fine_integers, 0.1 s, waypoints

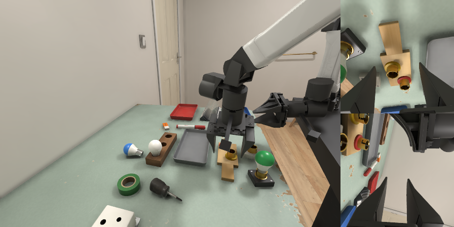R 346 27 128, 98 15 -10, 7 19 98, 34. L 413 163 59, 4 -27 -96, 100 10 1, 75. Camera 377 588 357, 43 -82 -38, -89 -45 -5
34588,2746,12832,10527,14679,11441,3443,41290,16275,5939,19589,21570,-2630,7500

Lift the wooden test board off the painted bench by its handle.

34591,2708,12778,10567,14622,11430,3463,41639,15860,4557,19349,21779,-2882,7500
